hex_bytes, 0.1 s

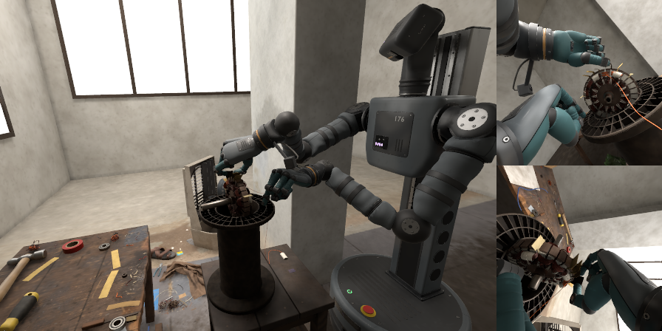R -63 213 653, -34 76 55, -91 -11 -41, 9, tips 18 29 107, 18 62 108, 6 44 67, -10 42 60, -21 40 54. L 39 266 575, -62 64 -45, 52 77 38, 0, tips 21 -44 80, 18 -47 124, 6 -44 75, -10 -40 66, -22 -39 60. Camera 935, -1 28 96, 100 3 0

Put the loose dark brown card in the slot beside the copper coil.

8067F77FA800800800F36800800800800800800800800800800800800800800800800800800800800800FFF800800800800800800800800800800800800800800800
